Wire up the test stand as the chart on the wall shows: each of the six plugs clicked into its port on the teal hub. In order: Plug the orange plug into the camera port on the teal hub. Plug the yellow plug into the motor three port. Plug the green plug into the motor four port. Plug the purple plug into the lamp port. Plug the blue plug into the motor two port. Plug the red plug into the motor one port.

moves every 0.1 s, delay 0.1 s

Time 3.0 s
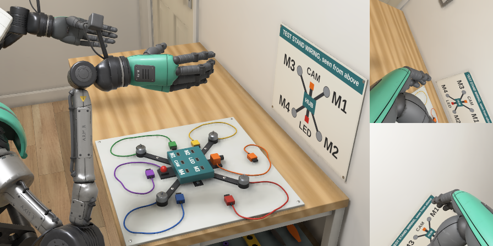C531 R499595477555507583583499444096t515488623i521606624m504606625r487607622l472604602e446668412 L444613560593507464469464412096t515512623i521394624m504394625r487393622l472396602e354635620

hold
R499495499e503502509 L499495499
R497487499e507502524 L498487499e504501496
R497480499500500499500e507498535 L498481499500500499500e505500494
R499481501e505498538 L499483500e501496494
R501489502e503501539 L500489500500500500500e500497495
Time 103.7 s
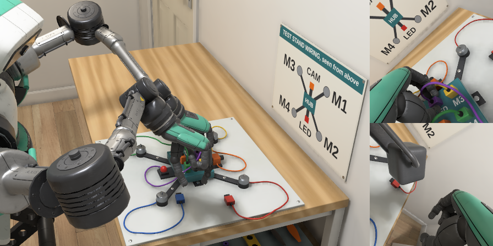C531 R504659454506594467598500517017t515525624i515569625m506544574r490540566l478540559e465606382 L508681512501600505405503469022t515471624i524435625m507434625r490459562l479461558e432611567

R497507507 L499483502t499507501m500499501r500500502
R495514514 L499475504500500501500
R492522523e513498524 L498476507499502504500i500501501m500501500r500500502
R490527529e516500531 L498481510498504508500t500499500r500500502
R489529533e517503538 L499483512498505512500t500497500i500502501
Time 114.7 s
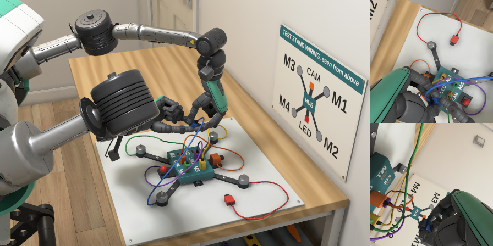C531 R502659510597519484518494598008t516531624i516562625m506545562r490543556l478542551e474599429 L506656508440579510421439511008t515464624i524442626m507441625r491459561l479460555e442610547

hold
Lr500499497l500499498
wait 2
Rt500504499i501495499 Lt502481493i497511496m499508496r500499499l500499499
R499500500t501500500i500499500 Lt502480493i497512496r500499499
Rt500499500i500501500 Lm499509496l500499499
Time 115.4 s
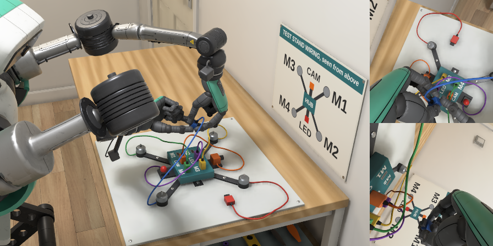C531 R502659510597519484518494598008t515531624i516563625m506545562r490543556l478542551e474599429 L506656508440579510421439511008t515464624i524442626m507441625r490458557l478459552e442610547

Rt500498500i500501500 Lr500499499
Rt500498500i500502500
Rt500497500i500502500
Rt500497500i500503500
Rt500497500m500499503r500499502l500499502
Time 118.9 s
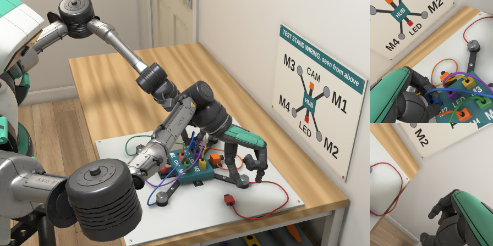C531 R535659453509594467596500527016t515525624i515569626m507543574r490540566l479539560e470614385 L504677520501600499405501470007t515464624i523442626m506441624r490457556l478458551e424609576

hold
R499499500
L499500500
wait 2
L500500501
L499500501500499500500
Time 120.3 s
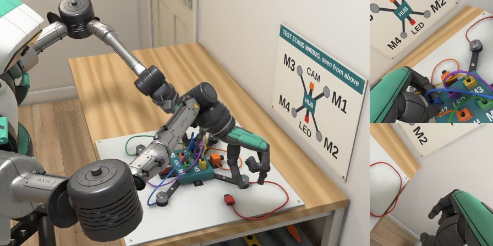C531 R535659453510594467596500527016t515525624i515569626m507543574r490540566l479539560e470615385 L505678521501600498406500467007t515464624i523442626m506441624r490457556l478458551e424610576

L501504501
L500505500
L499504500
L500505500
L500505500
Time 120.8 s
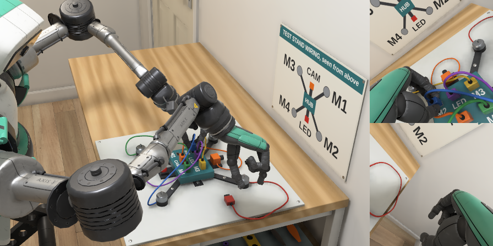C531 R535659453510594467596499527016t515525624i515569626m507543574r490540566l479539560e470614385 L505680521501600497406500465007t515464624i523442626m506441624r490457556l478458551e425611576

hold
hold
L499507501t503471488i497516494m499512495
L499509501t504470486i497517493m499513494e501500499
L499509501t504469486
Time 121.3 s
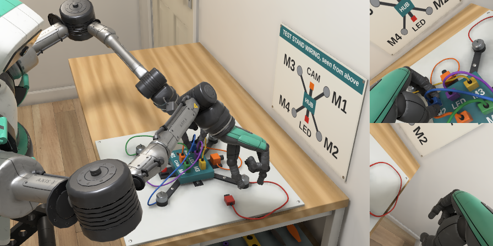C531 R534659453510594467596500527016t515525624i515569626m507543574r490540566l479539560e470615385 L505680521501600497406500465007t515464624i523442626m506441624r490457556l478458551e425611576

L499510501
L499512501
L500513501
L499512500
L499513500
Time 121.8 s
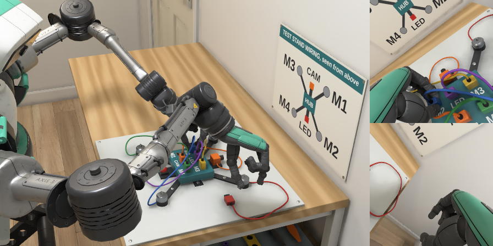C531 R534659453510594467596499527016t515525624i515569626m507543574r490540566l479539560e470614385 L505682521502600497407501464007t514464624i523443626m506442624r490457556l478458551e425611575

hold
hold
L499508501
L499502501
L500500500
L500498500
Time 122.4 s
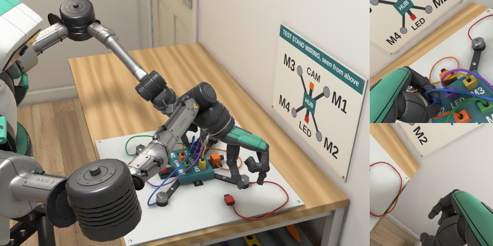C531 R535659452510594467596500527016t515525624i515569626m507543574r490540566l479539560e470614385 L505682521501600497407500465007t514464624i523443626m506442624r490457556l478458551e425611576

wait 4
L500497500
hold
hold
L500497500
hold
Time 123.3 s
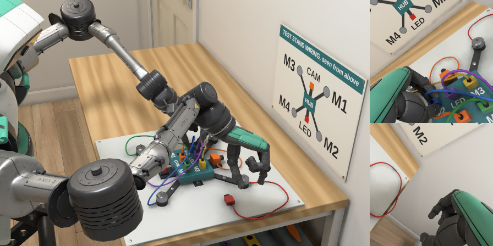C531 R535659453510594467596500527016t515525624i515569626m507543574r490540566l479539560e470614385 L505681521501600497406500465007t515464624i523442626m506441625r490457556l478458551e425611575

hold
Lt504472487i497515494m499512494
R499501501 L500498500t502486494i499505497m500504497r500501502l501501503
R497507507 Lt501503499i500494499m500495500r500502507l501502507
R495514514 L500497500t501509500i501491500m501491501r500502509l500502505
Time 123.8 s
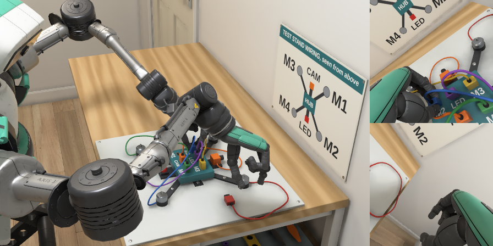C531 R534660454510594467596500527016t515525624i515569626m507543574r490540566l479539560e470615385 L505681521501600497406500465009t515465624i523441625m506440624r490459559l479460554e425611575

R492522522 L500494500t501510500i500490500m500491501
R490527529 L499493501t500509501i500494501m500495501r500500504l500500502
R489529533 L499485502t500503500i500498500m500499500
R489530534e512508528 L498476504500500501500i500501500
R489529531e510507527 L498476505500502504500t500499500l500500501
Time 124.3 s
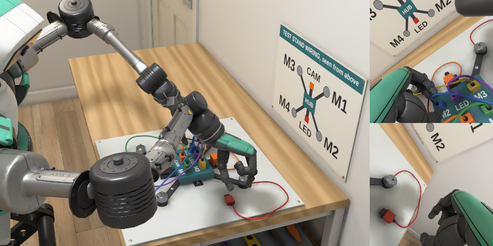C531 R530675469509594467596500527016t515525624i515569626m507543574r490540566l479539560e477618398 L505674522501600497406499465027t515474624i524432625m506432625r490459566l478460558e423608576

R491527525e507508521 L500480506499505508500
R494522516e505508516 L501481506499507512500
R497517509 L502480506498508514500
R499509504 L502480505498509516500
L503479504498509516500
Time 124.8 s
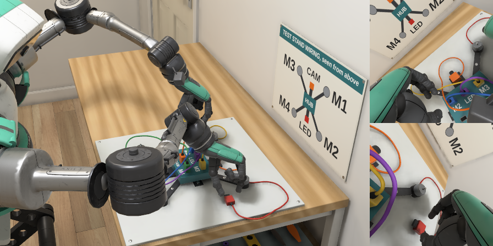C531 R527686478509594467596500527016t515525624i515569626m507543574r490540566l479539560e479622406 L504663525478597495405477478026t515474624i523433625m506432625r490459566l478460559e424606574

L504481499498510516500
L507484494499510516500
L509489490499509515500
L510493488498508514500
R499500500 L508495490499507512500
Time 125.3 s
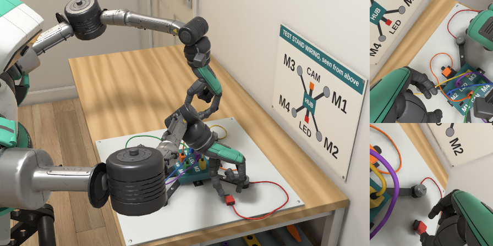C531 R527685478509594467596500527016t515525624i515569626m507543574r490540566l479539560e479622406 L507655522450586498414450495026t515474624i523433625m506432625r490459566l478460559e435607561

L505496493499506509500
L502498496
L501500499500501501500
hold
hold
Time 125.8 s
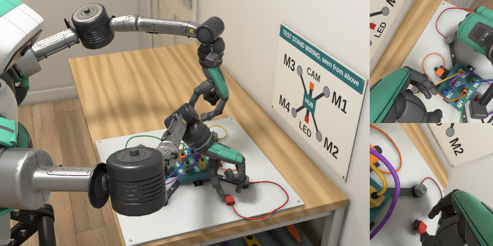C531 R527686478509594467596500527016t515525624i515569626m507543574r490540566l479539560e479622406 L508654520442582501418442501026t515474624i523433625m506432625r490459566l478460559e439608554

hold
hold
hold
L499500500
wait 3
R500503499500499500500
R499507498
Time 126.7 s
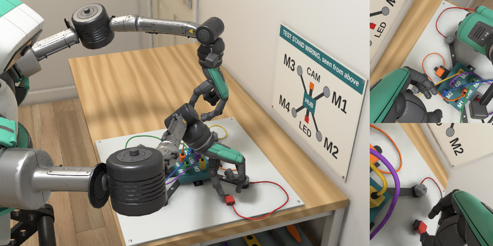C531 R527686478509594467596500527016t515525624i515569626m507543574r490540566l479539560e479622405 L508654520443582501418443501026t515474624i523433625m506432625r490459566l478460559e439608554

R499510498
R500511499
R500510500
R500508500
hold
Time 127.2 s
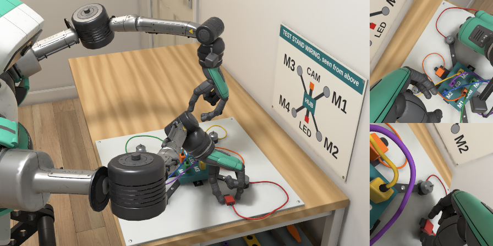C531 R527691477510594467596500527017t515525624i515569625m507543574r490540566l479539560e479625405 L508654520443582501418443501026t515474624i523433625m506432625r490459566l478460559e439608554

R499504500
hold
R500504499500499500500i500499500
hold
R500504499500500500500
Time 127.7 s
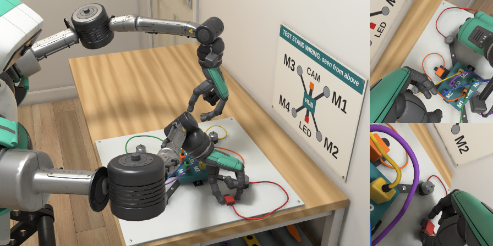C531 R527691477510594467596499528017t514525624i515569625m507543574r490540566l479539560e479625405 L508654520443582501418443501026t515474624i523433625m506432625r490459566l478460559e439608554

Rt502500500
Rt502502500i500497500 Lt500502500i500497500m500498500
R500503499t501505500i500495500
R500502499i500494500 Lm500498500
Ri500494500
Rt501505500i501493500
R499502499t501504500i501493499
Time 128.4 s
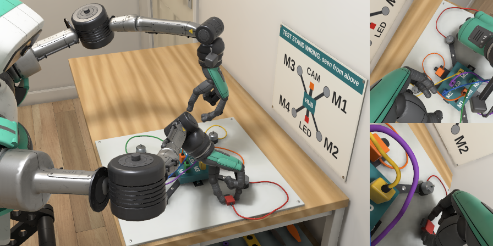C531 R527691477510594467596499528011t514528624i515566626m507543574r490540566l479539560e479625405 L508654520443582501418443501030t515476624i523430625m506430625r490459566l478460559e439608554

R499501499t501504500i501492499
R499500499t501503499i501492498
R499496500t502511496i503485495m500500498r500500498l500501498
R498488500498496498500t503520493i504479492m500500497r500500497l501500497
R498480501496493495500t501516495i502485495m500500497r500500497l501500497e498487497
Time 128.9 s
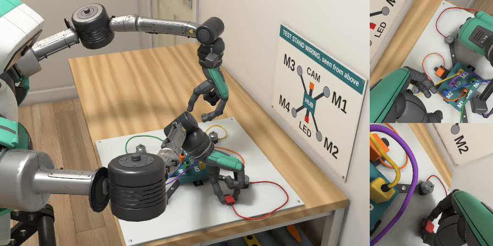C531 R527690477511594467596499529007t515530624i516561626m507543573r490540565l479539559e479624405 L508654520443582501418443501031t515476624i523430625m506430625r490459566l478460559e439608554

R496477503493490492500t501511497i501491497m500500497r500500497l501500497
R494476506492487491500m500500497r500500497
R492477508491486490500m500500497r500500497l500500498
R491477509491487490500t501510497m500500497r500500497l500500498
R490479511492486490500
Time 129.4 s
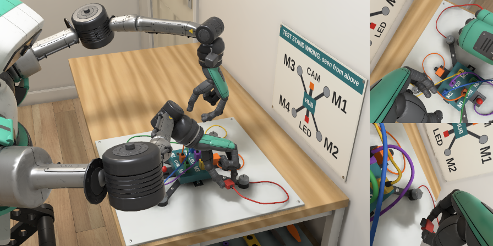C531 R524677480534585459586490550007t515530624i516561626m507544568r490540561l479539555e478617405 L508654520443582501418443501031t515476624i523430625m506430625r490459566l478460559e439608554

R488481512492486490500m500500497r500501497l500501498e498486504
R486483513491486490500
R486484515491486490500i501490497m500500497l500501498
R485487517491486490500
R484491518491486490500m500501498r500501499l500501499
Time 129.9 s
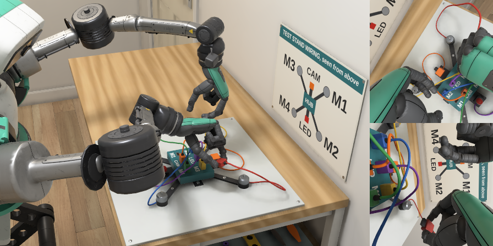C531 R519667486557571459569485570007t515530624i516561626m507544565r490540558l479540552e478611407 L508654520443582501418443501031t515476624i523430625m506430625r490459566l478460559e439608554

R483494519492486490500
R482496519492486490500e500491515
R483497519491486490500t502510497r499501499
R483497519491486490500
R483496519492486490500
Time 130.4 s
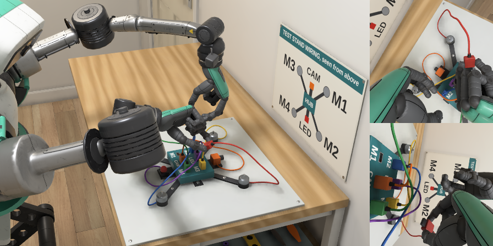C531 R511663498581549468543488590008t515530624i516561626m507545563r490542556l478541551e477607416 L508654520443582501418443501031t515476624i523430625m506430625r490459566l478460559e439608554

R483496518492486490500r500502499
R485495516492487490500e497490511
R487495514493488491500e496489510 L500500500500501500500
R491496510494490493500 L502499499500506500500
R494496506495492494500 L505499497500512500500
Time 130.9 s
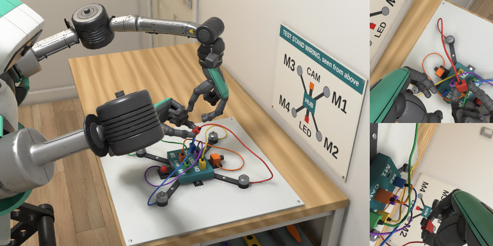C531 R503660508594529484518496598008t515530624i516561626m507545563r490543556l478541551e476602422 L508654520443582502418443502031t515476624i523430625m506430625r490459566l478460559e439608553

R497498502497495497500 L504500497500509500500
hold
hold
L499500500
L499500499t500497500i500503500m500503500
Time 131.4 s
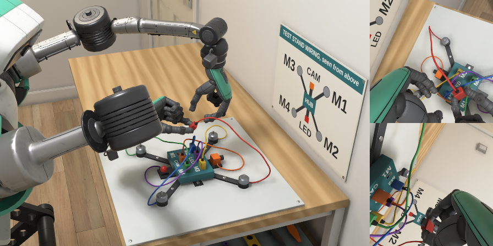C531 R502659509596525488512500599008t515530624i516561626m507545563r490543556l478541551e475601422 L510654520443582507419443511031t515476624i523430625m506430625r490459566l478460559e440609551

R500500500 L499499492500501501500t500496500i500502500m500502500
L498499485501501502500t501489498i500505499m500505499r500500498l501500499
L496500480501501502500t500498500i500501500m500501500r500501500l501500501
L495500479501501502500t500501500i500501500m500501500
L494501481500501502500r500500501
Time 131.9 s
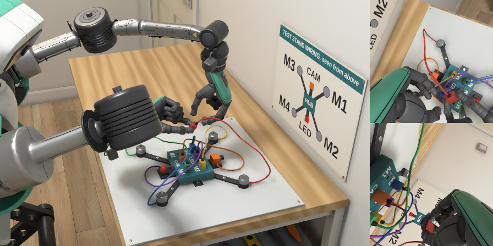C531 R502659509596525488512500599008t515530624i516561626m507545563r490543556l478541551e475602422 L508654513441580509420441511020t516469624i524434625m506434625r490460566l479461559e442609547

L494504485500502503500
L494505491
L495505496501501502500
L497503499
hold
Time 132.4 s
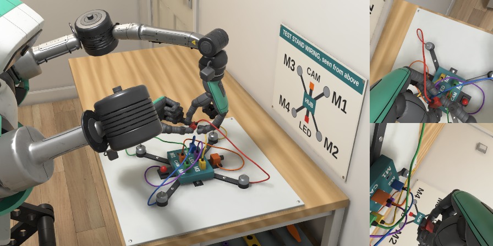C531 R502659509596525488512500599008t516530624i516561626m507545563r490543556l478541551e475602422 L505656507438578512423437512023t515472624i523434625m506434625r490460566l479460560e443610545

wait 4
Lt500495500i500504500m500505500
L500500501
Li500504500m500505500
Lt500496500i500505500m500505500
Rt500510497 Lm500505500
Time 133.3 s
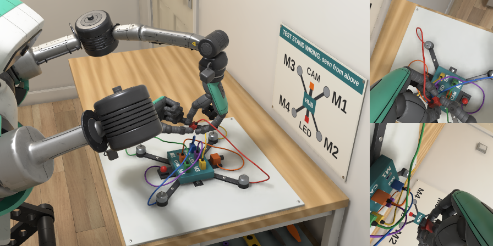C531 R502659509596525488512500599008t516530624i516561626m507545563r490543556l478541551e476602422 L505656508438578511423437512014t515468624i524438625m506439625r490460566l479460560e443610545

Lt500497500i500505500m500501500
Lt500499500i500501500m500502499
Lt500494498i499503499m500505498r500500499l500500499
Lt501489496i499506498m500507497r500500497l500500497
Lt501487496i499507498m499508497
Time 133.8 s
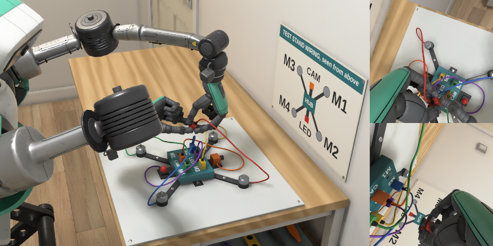C531 R502659509596525488512500599008t515530624i516561626m507545563r490543556l478541551e475602422 L506656508438578511423437512009t515466624i523441625m507441626r490460566l479460559e443610545

Lr500500497
Lr500500497l501500498
Ll501499498
Lr500500497l501500498
Lt501487496r500500497l500500498
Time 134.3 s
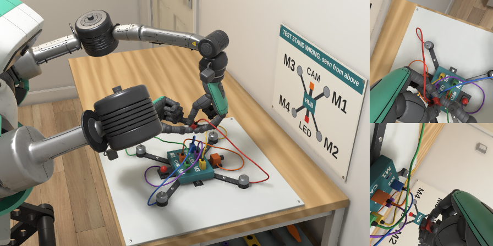C531 R502659509596525488512500599008t515530624i516561626m507545563r490543556l478541551e475602422 L506656508438578511423437512008t515465624i524441626m506441626r491460561l479460555e443610545

hold
Lr499499497l500500498
hold
Rt500510498 Lm500508497l500499498
Rt500505499i500496499 Lt502482494i498509497m500510496r500499499
R499499500t500499500i500501500 Lt502481493i498510496m500511495l500499499
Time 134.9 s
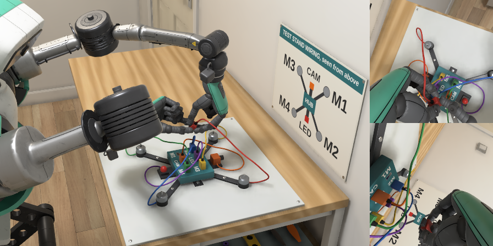C531 R502659509596525488512500599008t515530624i516561626m507545563r490543556l478541551e475602422 L506656508438578511423437512008t515465624i524441626m506441626r490459557l479459552e443610545

Lt502481493r500499499l500499499
Rt500498500i500501500 Lm499511495r500499499
Rt500498500i500502500
Rt500497500i500503500 L500499500
Rt500496500i500504500m500500501r500500501
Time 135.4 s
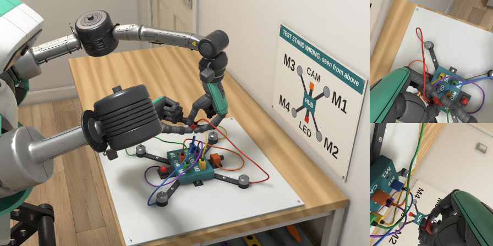C531 R502659509596525488512500599012t515527624i515564626m507545563r490543556l478541551e475601422 L505656508438578512423437512007t515464624i523442625m507442626r490458556l478458551e443610545

Rt500498500i499505500m500498504r500499502l501498503
Rm500500506r500498506l501498505
Ri500502500m499500506r500499504l500499504
R497499500m499500505r500498506l500500502
R493498501m500500505r500499505l500500502
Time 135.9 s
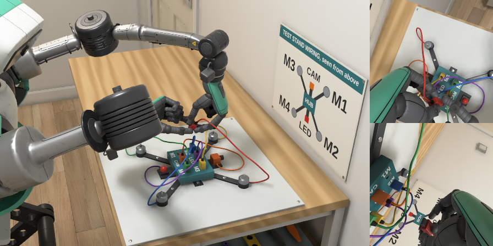C531 R502659509596525488512500599017t515525624i515570626m506544569r490542561l478540555e475601422 L506656508438578511423437512007t515464624i523442625m506442626r490458556l478458551e443610545

R486496502m500499503r500498503
R477494503m500500502r500500502
R478488501501502501500m500500502l500500502
R488480499504505504500e496491500
R497475493506508507500r500500501
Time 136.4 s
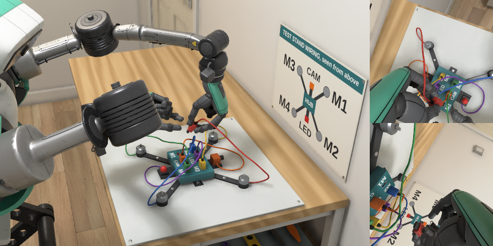C531 R493655510595527487514498599017t515525624i515570626m506543574r490540565l478539558e474599424 L505656508438578511423437512007t515464624i523442625m506442626r490458556l478458551e443610545

R501475487508511510500l501500501
R504478481509512511500
R505482478509512511500
R506486475509512510500e498499475
R508490474508512511500e497500474
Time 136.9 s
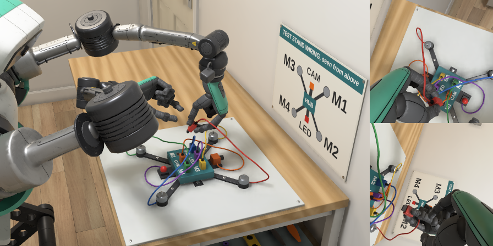C531 R494644500584547475535488593017t515525624i515570626m506543574r490540566l479539559e473598413 L506656508438578511423437512007t515464624i523442625m506442626r490458556l478458551e443610545

R509492473509512511500e497504474
R510495473509512511500e497506473
R510496472509512511500
R510498472509513511500
R511499473509513511500 L502500501500498497500
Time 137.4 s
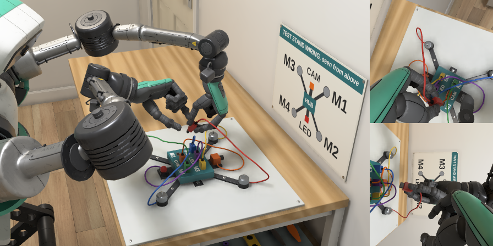C531 R498642485566568468558482580017t515525624i515570626m506543574r490540566l479539559e471601397 L506656508438578511423437512007t515464624i523442625m506442626r490458556l478458551e443610545

R512500473508512511500 L507501503500496494500
R513501473508512511500 L503503508500493490500
R514502473509512511500e491509476 L491506512501491487500e481488538
R514504475509512511500e491509477 L480507515501491486500e472486544
R514505476509512511500e491509480 L476508515500491486500
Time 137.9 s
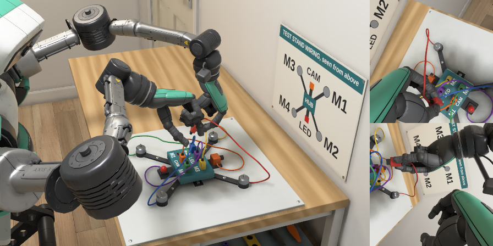C531 R505643470542585469578485561017t515525624i515570626m506543574r490540566l479539559e467607384 L505659511451587506413451502007t515464624i523442625m506442626r490458556l478458551e435606559

R516508476508512511500 L477512513500490485500
R519510477508512510500 L479515510500490485500
R519512480509512510500 L483519507500490486500
R518512483508511510500 L488522505501490486500
R515510487507509509500 L491523502501491486500
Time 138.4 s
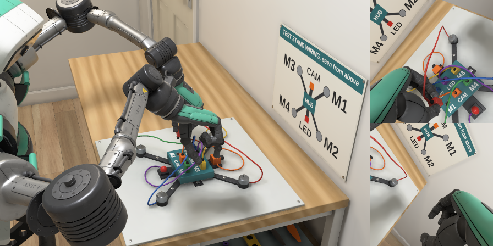C531 R513649458516596478591494540017t515525624i515570626m506543574r490540566l479539559e464613376 L496667517477597500404477484007t515464624i523442625m506442626r490458556l478458551e423604575

R512509491506508507500 L494522500500491487500
R507506495504506504500 L496518500500492489500
R503502498 L498512500500494491500
L498507500500496494500e501499498
L499503500500498497500
